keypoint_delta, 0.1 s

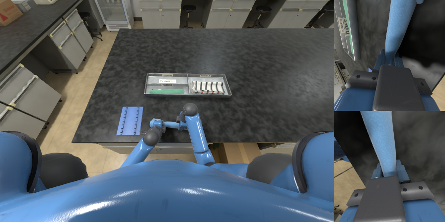R 94 724 298, -12 99 1, 6 0 100, 39. L -39 705 305, 16 74 66, -5 67 -74, 25. Base. Head 0 60. Camera 1519, 0 87 50, 100 0 0

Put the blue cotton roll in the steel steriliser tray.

R500500499500501506499500495 L500500500500496504500503496 B500500500
